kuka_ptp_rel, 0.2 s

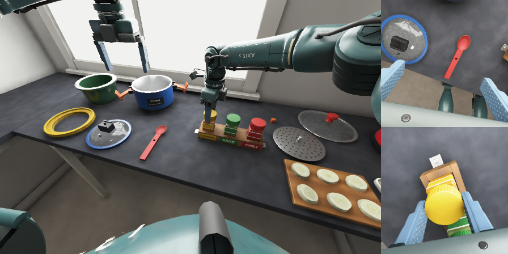R joints 112 0 -126 59 -51 74 154, 556 -13 107, 0 1 -100, 95 -31 0, 49. L joints 124 34 -111 67 -65 100 -151, 540 263 280, 1 1 -100, 0 -100 -1, 110. Torso joints 306. Base. Camera 111 10 440, 73 9 -67, 12 -99 0

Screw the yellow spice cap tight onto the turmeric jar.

R: PTP_REL {A1 0.35, A2 -0.25, A3 -0.77, A4 0.08, A5 0.77, A6 -0.39, A7 6.35}
R: GRIP(43.2)
